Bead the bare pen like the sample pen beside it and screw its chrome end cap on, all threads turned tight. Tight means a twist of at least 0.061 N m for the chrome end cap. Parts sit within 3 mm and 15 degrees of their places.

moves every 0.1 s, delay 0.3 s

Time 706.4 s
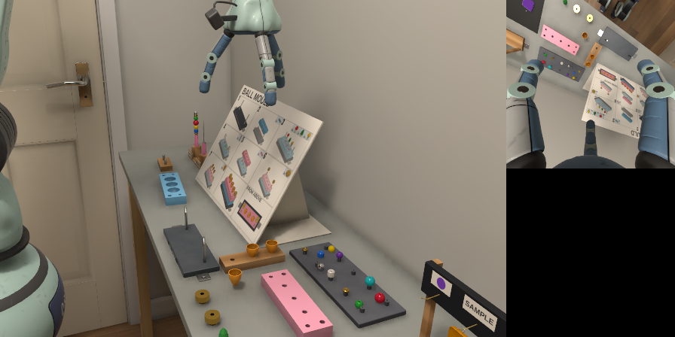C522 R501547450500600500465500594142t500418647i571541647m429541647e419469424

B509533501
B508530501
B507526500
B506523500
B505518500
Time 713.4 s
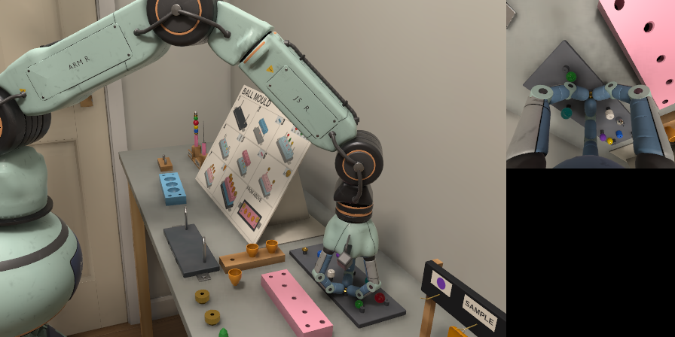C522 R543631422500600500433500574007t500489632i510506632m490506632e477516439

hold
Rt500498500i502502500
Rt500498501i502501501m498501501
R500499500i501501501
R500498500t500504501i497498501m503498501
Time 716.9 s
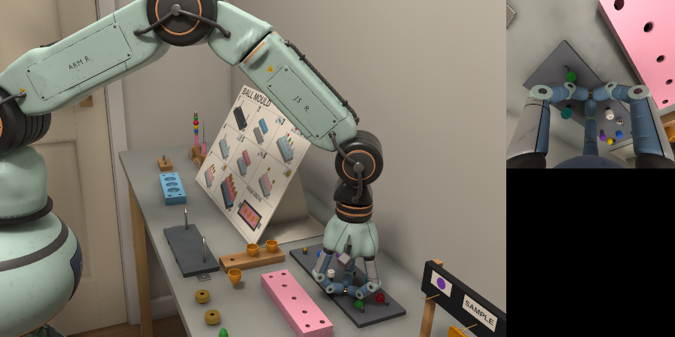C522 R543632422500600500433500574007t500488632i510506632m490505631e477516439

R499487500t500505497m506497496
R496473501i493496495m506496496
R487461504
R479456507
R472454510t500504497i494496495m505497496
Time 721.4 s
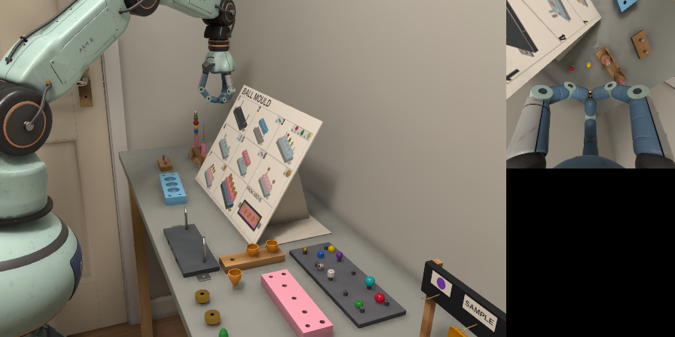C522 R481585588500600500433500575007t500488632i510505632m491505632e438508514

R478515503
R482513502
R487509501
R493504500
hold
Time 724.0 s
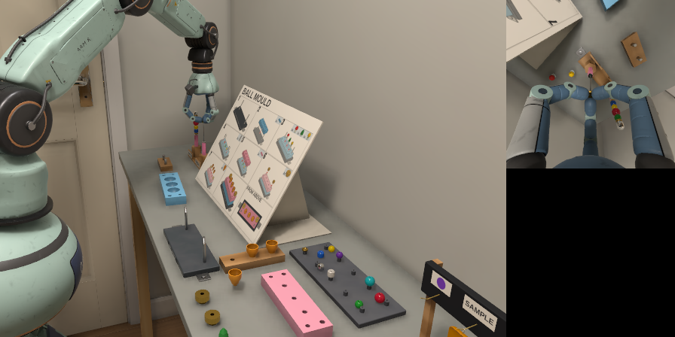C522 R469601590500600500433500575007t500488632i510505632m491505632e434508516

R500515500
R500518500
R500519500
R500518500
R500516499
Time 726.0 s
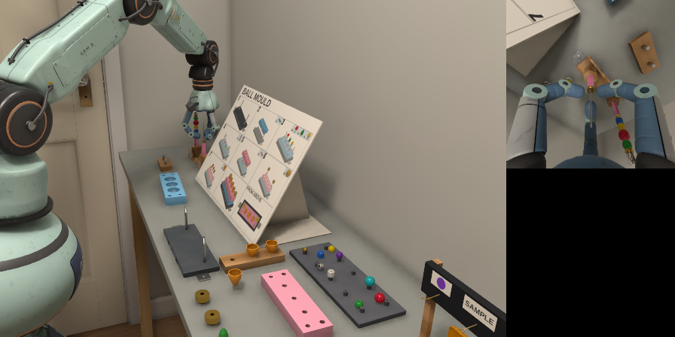C522 R469611590500600500433500575021t500481633i516509633m484509633e435513519

R502485455501501500500
R503495445501501500500
R504499443501500499500
R506502444501500499500
R509503444501501500500
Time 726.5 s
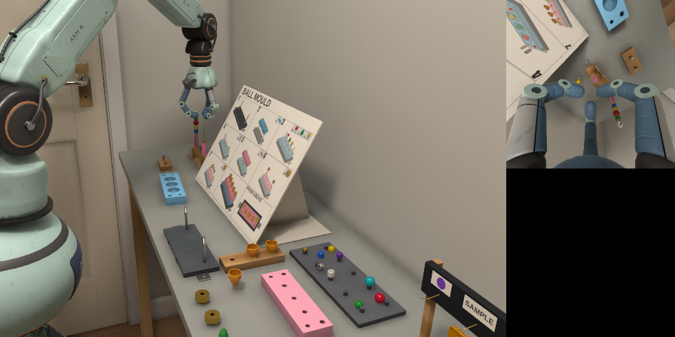C522 R469594576501600502434499575022t500481632i517509633m484509633e433497507

R513504446501501500500
R516505448501500500500
R518507447501500500500
R520507448
R521507449501501499500
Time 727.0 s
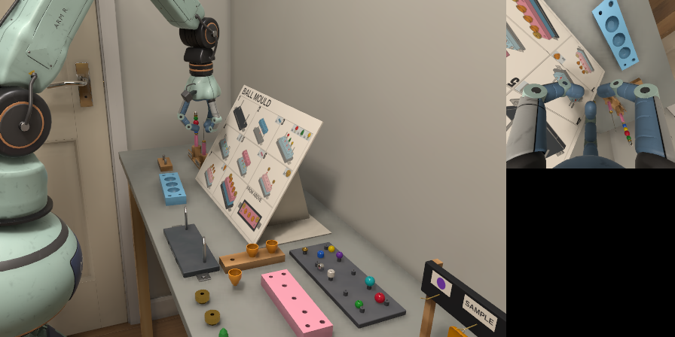C522 R473595546502600506434497575022t500481632i517509633m484509633e431483487

R521507450
R520507449501501499500
R520508448
R521508448501500500500
R521508449501500500500
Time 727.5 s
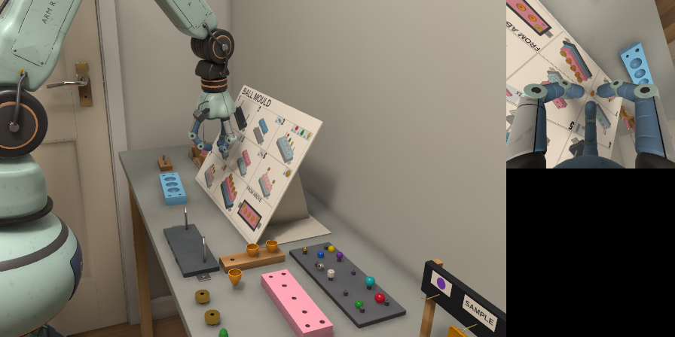C522 R483599518502600509435495576022t500481632i517509633m484509633e432478474

R521507449501501499500
R520507450
R520508449501500499500
R521508449501500499500
R521507448501501499500
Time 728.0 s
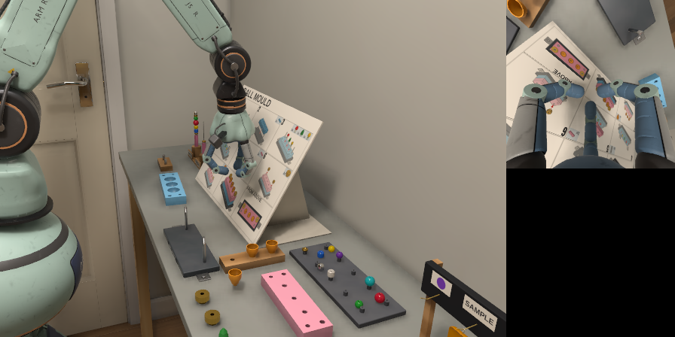C522 R494603489503599512436493576022t500481632i517509633m484509633e435477464

R521508449
R525509452501501499500
R530511456
R539514469501500499500
R546518483
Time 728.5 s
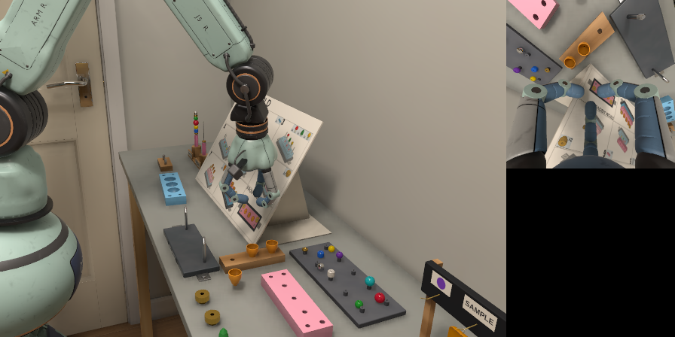C522 R504607461504599514436492577022t500481632i517509633m484509633e443480455

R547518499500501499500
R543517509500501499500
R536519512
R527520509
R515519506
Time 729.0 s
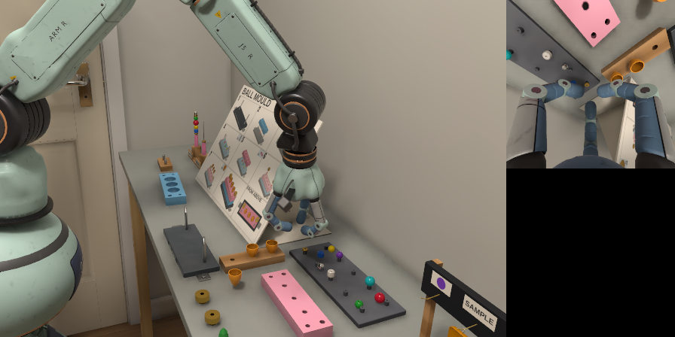C522 R527616450505599516437490577022t500481632i517509633m484509633e459493448

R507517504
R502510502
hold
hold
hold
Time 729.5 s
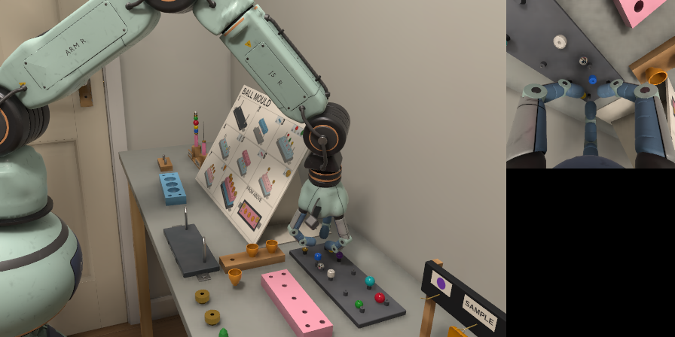C522 R537625453505599516437490577022t500481632i517509633m484509633e470505449

R499497499501506501500
R498494498501512501500
R497494497501515501500
R497497497501516502500
R498499497501517502500
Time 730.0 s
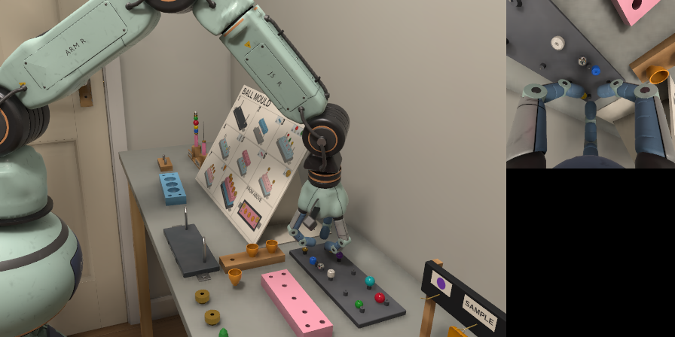C522 R537625453506598517442490581022t500481632i517509633m484509633e470505449

R498499497501517502500
R497499497501516502500
R497499497501517502500
R497500497501517502500
R497500497501516502500
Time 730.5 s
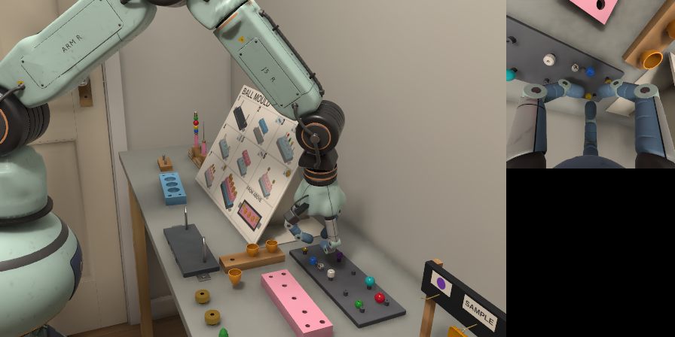C522 R535623451508598517470487594022t500481632i517509633m484509633e468502449

R497500497501517502500
R497500497500517502500
R497501497500517502500
R497501497501517502500
R497501496501517502500
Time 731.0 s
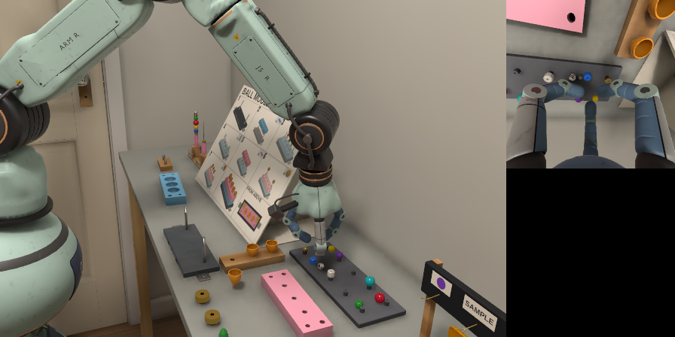C522 R534623450510598516502484599022t500481632i517509633m484509633e467501448

R498502496501516502500
R498504497501514502500
R498505498501511502500
R499503499500507501500
hold
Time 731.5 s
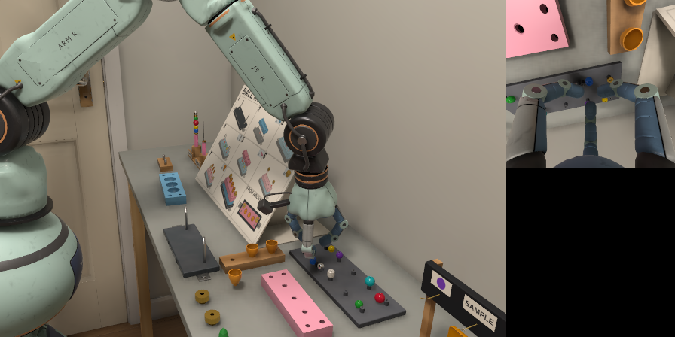C522 R532624448511598514532483593022t500481632i517509633m484509633e466500448

hold
R501507501502499503500t500501500i499500499m501499499
R502514502503499505500i499500500m501500500
R502516502502499504500
R501512502
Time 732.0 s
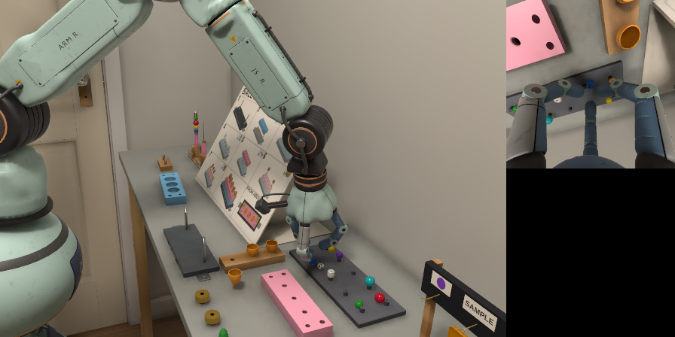C522 R532625447511599513541483590022t500481632i517509633m484509633e466500448

R500508502
R500505501t500505500i496497500m504497500
R500503500
R500502500i496497500m504497500
Rt500504500i495498500m505497500
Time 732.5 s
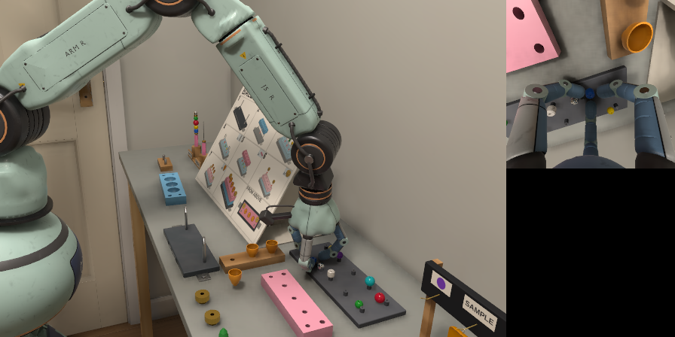C522 R532632448506599516540483590020t500482632i516509633m485509633e471506447

Rt500504500i495498500
Rt500500499i498499498m502499498
Rt500502497i495497495m505497495
R500499500t500505495i492495492m509495492
R499487500
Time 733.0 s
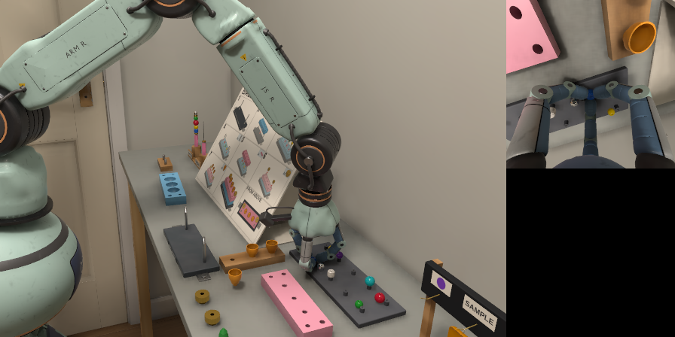C522 R532632448506598516540483590009t500488633i511507634m489506634e471506447

R496473501i492496495m508496495
R487462504
R479455507t500504498i495497497m505498497
R472454509m505497497
R469456512t500505497i494496496m506497496
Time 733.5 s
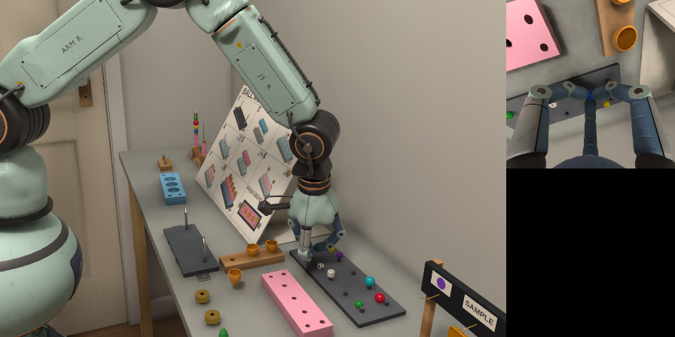C522 R531625449506598516540483590009t500487632i511506632m490506632e468503447

R467460519t500505496i493496495m507496495
R467464528t500506496i492496495m508496495
R469473536
R471480544
R474487547
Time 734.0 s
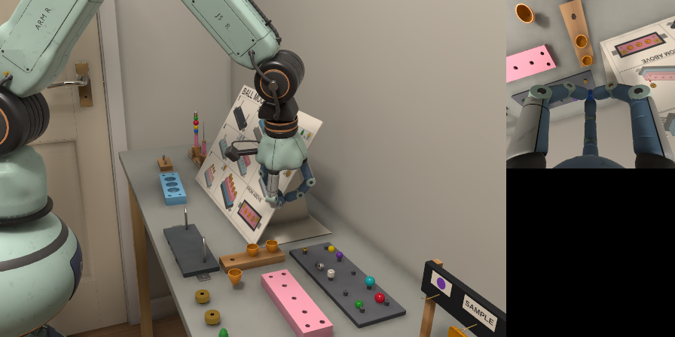C522 R515601457507598516540483590009t500487632i511506632m490506632e448484452

R475490550
R475491551
R475491551
R476492550
R476491550
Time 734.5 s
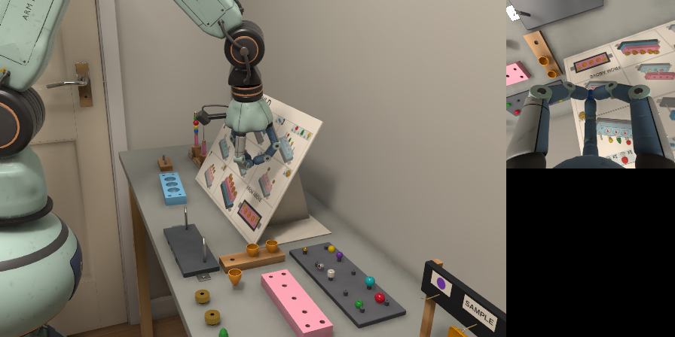C522 R501592482506599516540483590009t500487632i511506632m490506632e433475458

R476491550
R475491551
R476492550
R476491551
R476491550
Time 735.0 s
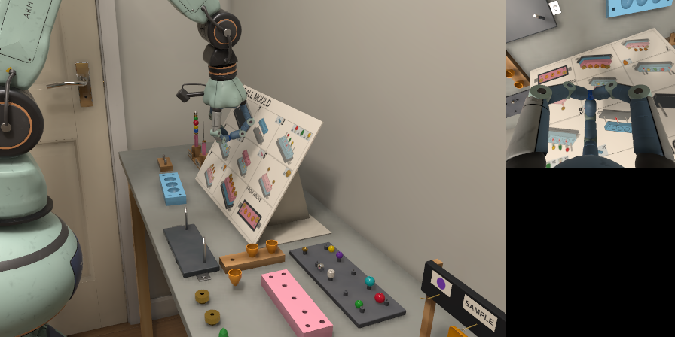C522 R488588509506599516540483590009t500487632i511506632m490506632e425473464

R476492550
R477495550
R479497552
R483501554
R487506555
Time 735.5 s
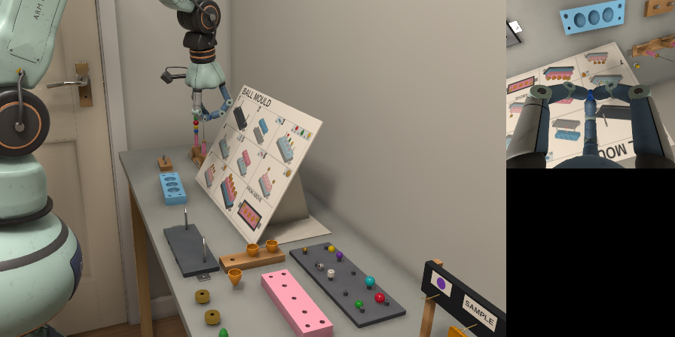C522 R475583537506599516540483590009t500487632i511506632m490506632e424474471

R492512553
R495516552
R497516548
R498516542
R499513534
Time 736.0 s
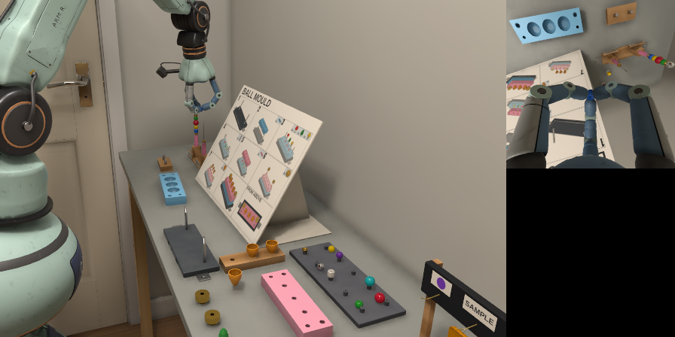C522 R469586566506599516540483590009t500487632i511506632m490506632e427482488

R499510528
R500507520t500505496i494496496m506496496
R500505513t500504497i496497498m504497497
R500503506
hold
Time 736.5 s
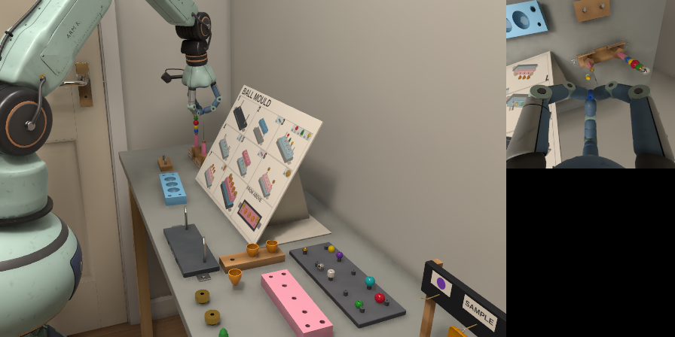C522 R468593586506599516540483590009t500487632i511506632m490506632e431494504

Ri495497497
hold
R500501500
R501504502499500500500
R502508504498500500500
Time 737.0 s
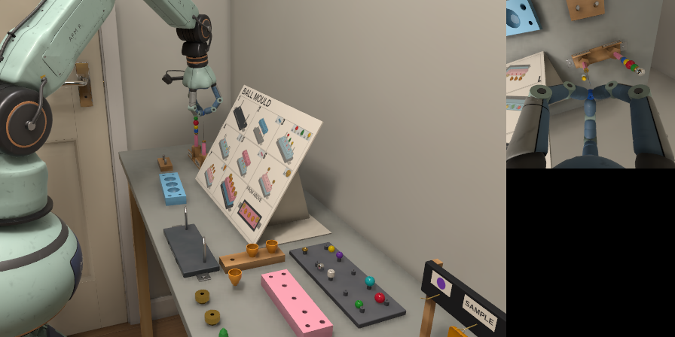C522 R468594589506598517540482590009t500487632i511506632m489505632e431496507

R501508503
R501506501
R500505500
R500504500
R500504500
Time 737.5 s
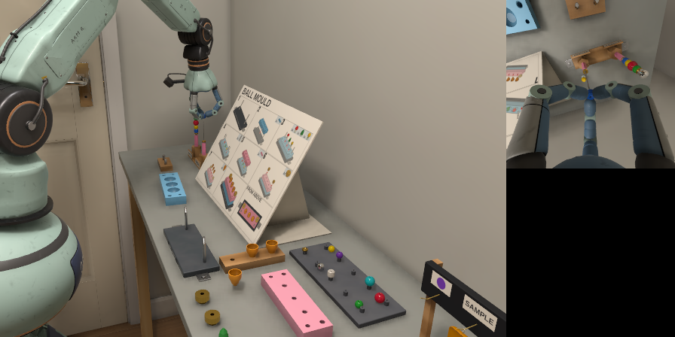C522 R469596590506599515540484590009t500487632i511506632m489505632e432499509

R500503500
R500503500
R500504500
R500507500
R500510500
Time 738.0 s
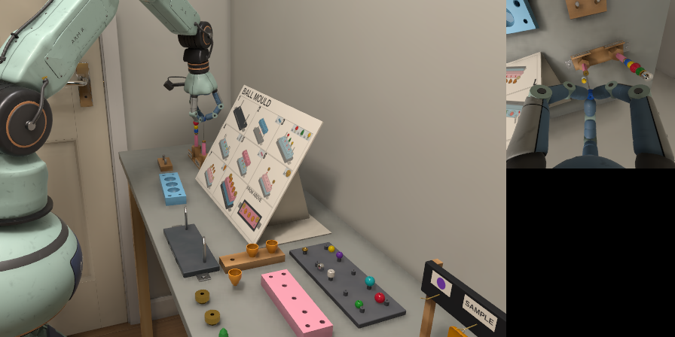C522 R469599590506599515540484590009t500487632i511506632m489505632e432500509

R500514500
R500516500
R500517500
R500517499
R500515499
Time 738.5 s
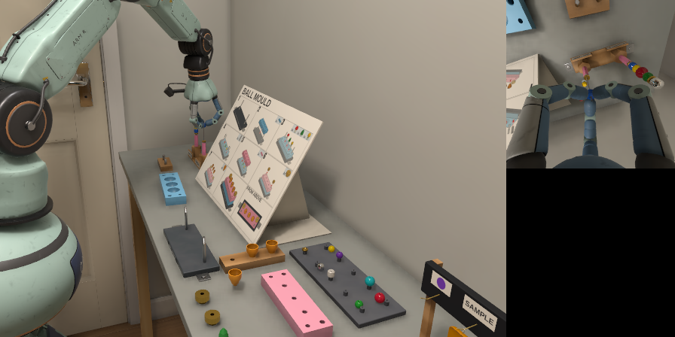C522 R469604590506599515540484590009t500487632i511506632m489505632e433501511

R500512499
R500509500
R500506500t500503497i497497497m503498498
R500504500t500501499i499499499m501499499
Rt500499500i501501500m499501500
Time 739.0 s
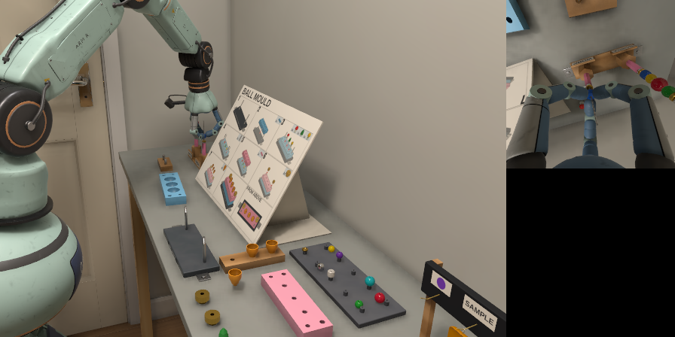C522 R469612589506599515540484590009t500487632i511506632m489505632e434505513

Rt500497500i503502500m497502500
Rt500495500i504503500m495503500
Rt500494500i505503500m495504500
Rt500496500
R500498500i502502500
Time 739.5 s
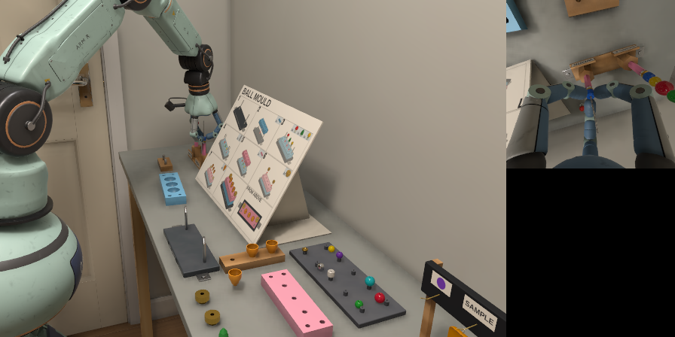C522 R469614589506599515540484590012t500486632i513506632m488506632e434506514

R500483500
R500466500
R501454496499499500500
R501451489499497500500
R503461472499493500500
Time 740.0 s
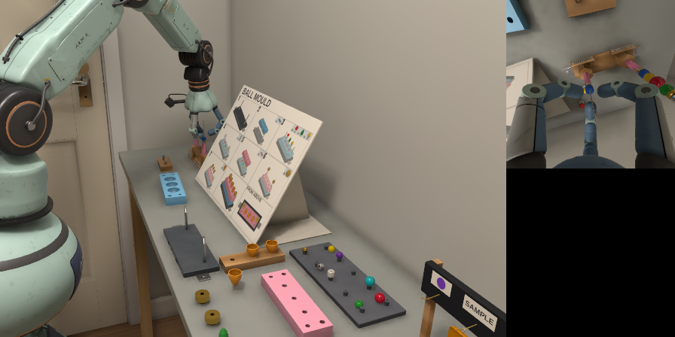C522 R469611589506599515540484590023t500480632i517510632m483510632e434504513

R504473456499490500500
R505480448498490500500
R506482446498490499500
R508486446498489499500
R510491445498489500500
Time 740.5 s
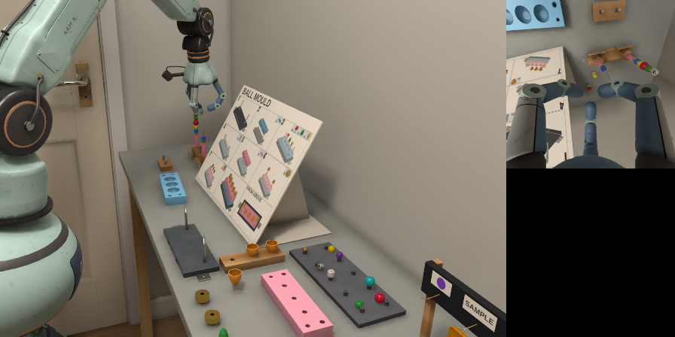C522 R470588575505599515530485594023t500480632i517510632m483510632e431490500

R513497445497489500500
R515501445497489500500
R516505446498489500500
R517507446498489500500
R517508446498490499500
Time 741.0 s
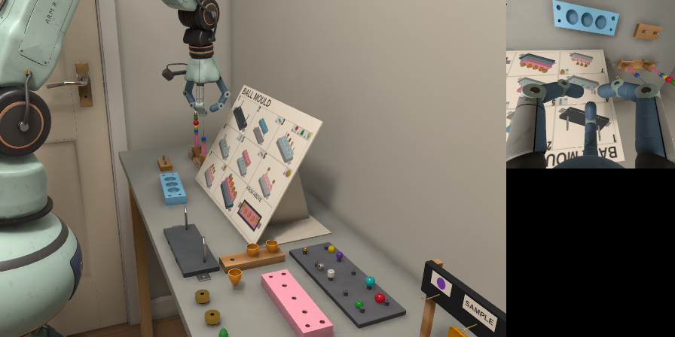C522 R474583545503599512510487599023t500480632i517510632m483510632e427478480

R518508446497490499500
R517508446497489500500
R517508448498489500500
R517508447498489499500
R517508446498489499500
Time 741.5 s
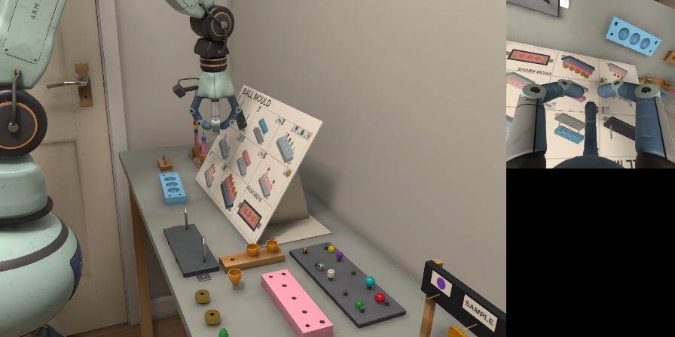C522 R483587516501600510490490599023t500480632i517510632m483510632e426474468

R517508447497490499500
R517508447497490499500
R517508447498489499500
R518508448498489499500
R519509447497489499500
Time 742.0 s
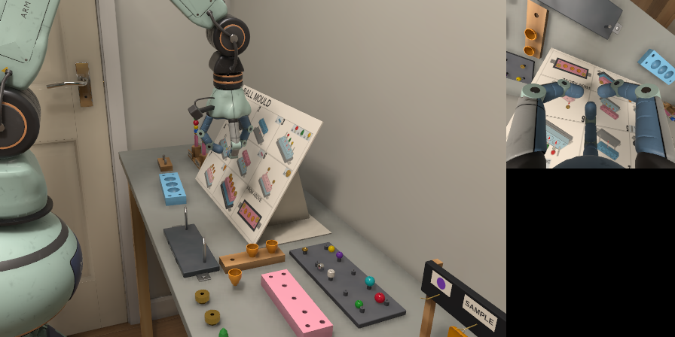C522 R491591486500600507470493595023t500480632i517510632m483510632e427473461

R520510449497489499500
R527514455498489500500
R536518466498489500500
R544523483497489499500
R548526499497489499500
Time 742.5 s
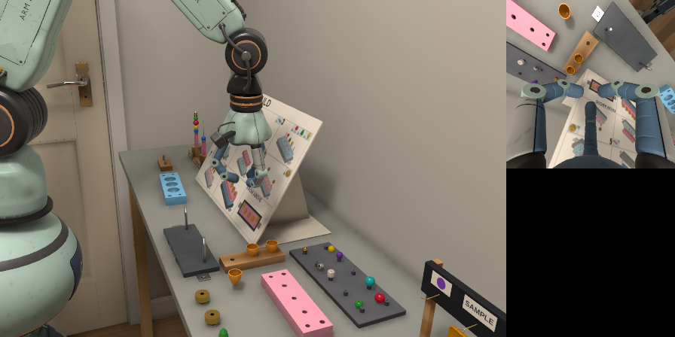C522 R500596458500600505451496587023t500480632i517510632m483510632e434475455

R550527511498489499500
R548526516498490498500
R545525517499492498500
R542525517499495499500
R534525514
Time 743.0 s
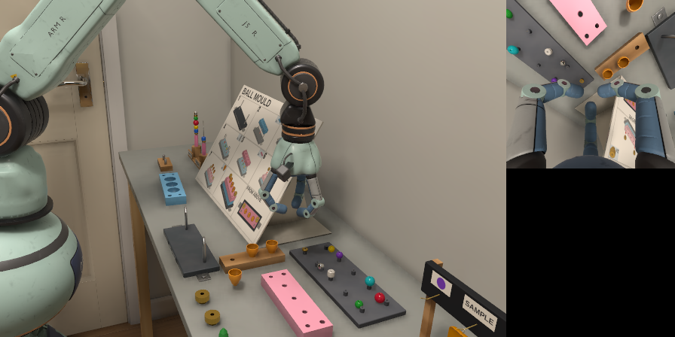C522 R524609453499600501434498575023t500480632i517510632m483510632e456489454

R525525511
R514522507
R506518504
R502510502
R501503501
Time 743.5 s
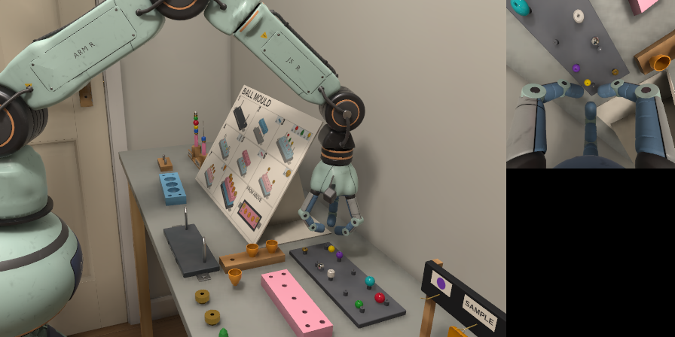C522 R542622459499600500430500571023t500480632i517510632m483510632e472508457

hold
hold
R500507500
R500514500
R501515500
R501512501
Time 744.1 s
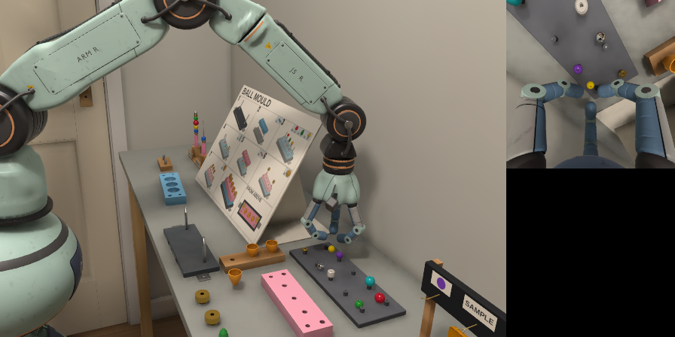C522 R543625459500600500430500571023t500480632i517510632m483510632e474511457

R500508500
R500505500t500505500i496498500m504498500
R500503500t500505500
R500502500t500505500i496498500m504498500
Rt500504501i496497500m504498500
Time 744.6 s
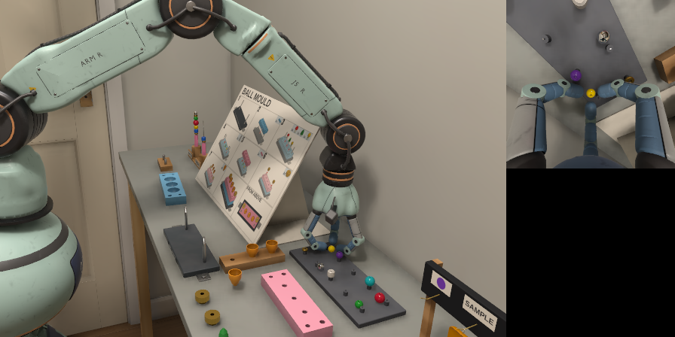C522 R544632460500600500430500571023t500480632i517510632m483510632e476515457

Rt500503501i496497500m504498500
Rt500504500i496497500m504497500
Rt500500499i499500500m500499500
Rt500502498i496498497m503498497
Rt500504496i493496494m507496494
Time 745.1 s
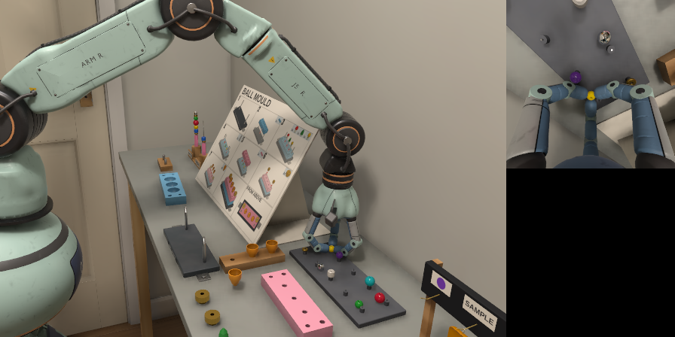C522 R544633459500600500430500571012t500487632i512507633m488507632e476516457

R499499500t500506496i491495493m509495493
R498488500m508496495
R495475498i492496495
R484467494
R471466490
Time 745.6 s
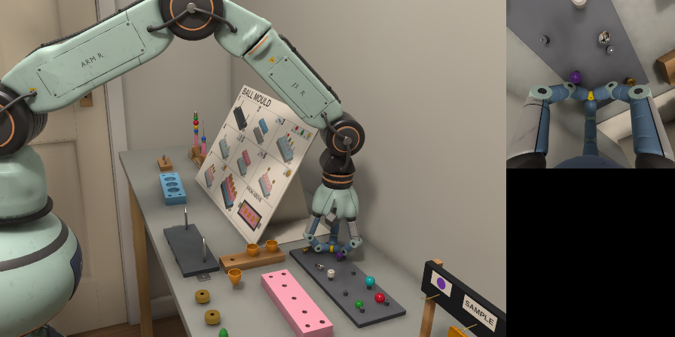C522 R543633459500600500430500571008t500488632i511506632m490506632e476515457

R462467487
R458469486
R457470485
R457471486
R455471491
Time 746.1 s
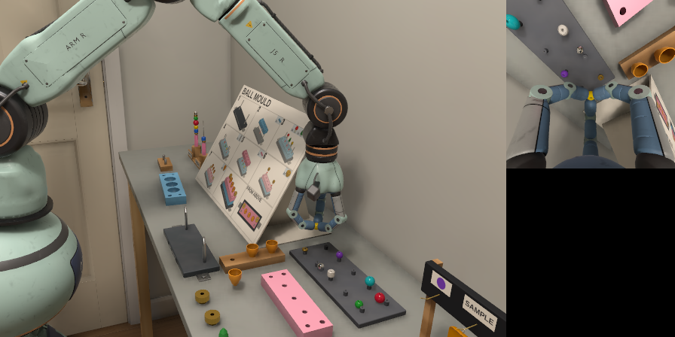C522 R532617456501600500430501571008t500488632i511506632m490506632e465499456

R456473499
R459476513500499501500
R464480528
R471486540500500501500
R477491548
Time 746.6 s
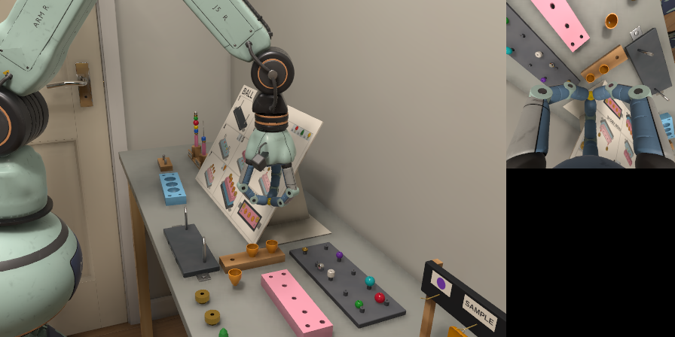C522 R508601451501600500430501571008t500488632i511506632m490506632e443480454

R480494551
R482494551t500505497i493495494m508497494
R482494550
R481494551
R481494551
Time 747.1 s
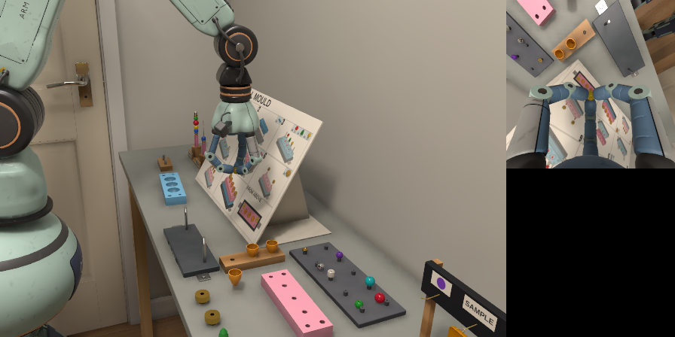C522 R494594470501600500430501571008t500488632i511506632m490506632e429474459

R481494552
R482494550
R482494550
R482494550
R481494551
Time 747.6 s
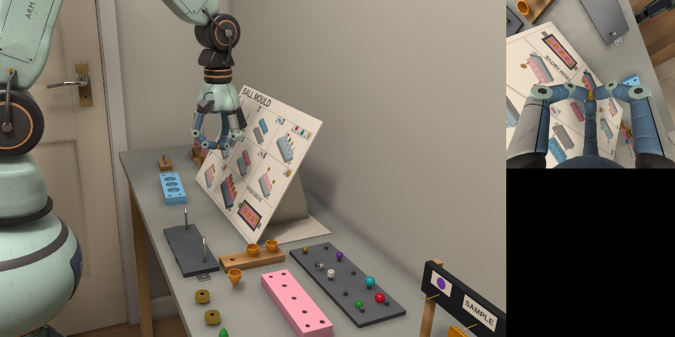C522 R484590501501600500430501571008t500488632i511506632m490506632e426473465

R481495550
R481494550
R482494550
R482494551
R481494551
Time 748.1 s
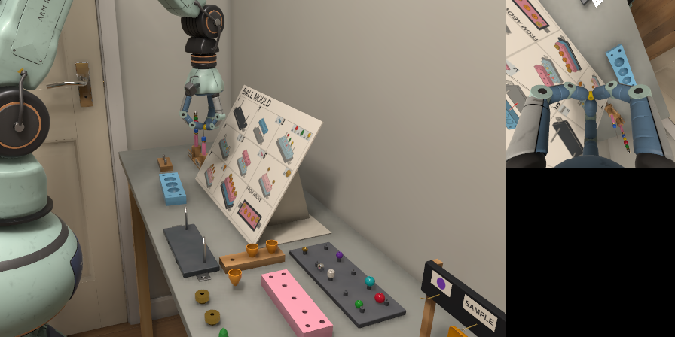C522 R474587528501600500430501571008t500488632i511505632m490506631e426476475

R481494550
R482495550
R483496550
R488501550
R496507548
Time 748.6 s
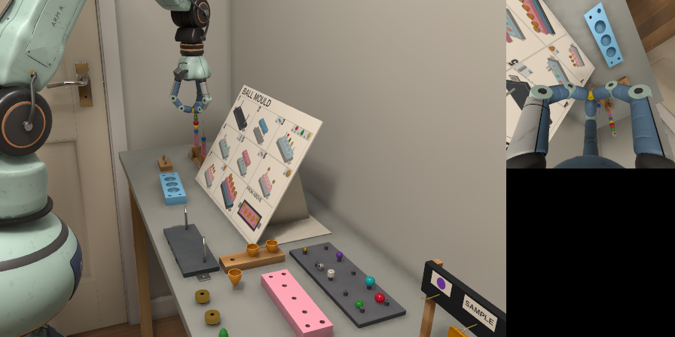C522 R465584556500600500430501571008t500488632i511505632m490506631e427482489

R505514541
R512519532
R516520521
R516518514
R512513508
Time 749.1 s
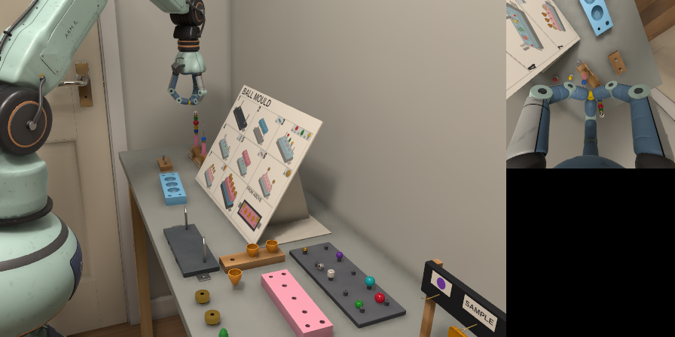C522 R461586582500600500430500571008t500488632i511505632m490506631e429495507

R508508505
R504504502
hold
hold
R500500500
